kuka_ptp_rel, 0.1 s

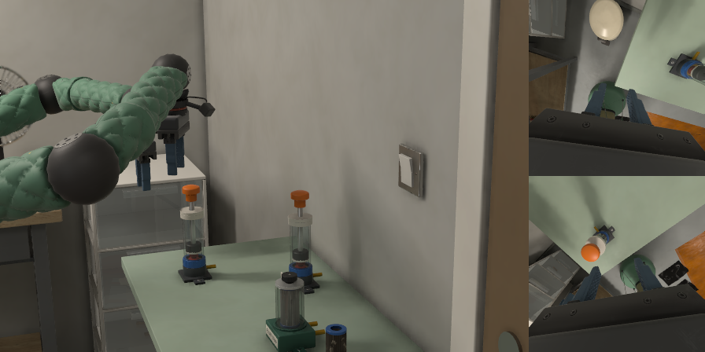R joints 118 52 -96 111 -69 99 -89, 686 -245 288, 1 0 -100, -52 -85 -1, 60. L joints 105 33 -91 111 -76 92 -102, 679 20 184, 0 0 -100, 0 -100 0, 38. Torso joints 546. Camera 156 -1962 724, 39 89 -25, 91 -40 -2

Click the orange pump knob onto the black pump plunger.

R: PTP_REL {A1 0.16, A2 0.91, A3 0.27, A4 0.76, A5 0.17, A6 0.43, A7 -0.01}
L: PTP_REL {A1 -0.04, A2 0.05, A3 -0.01, A4 -0.03, A5 -0.01, A6 -0.02, A7 -0.08}
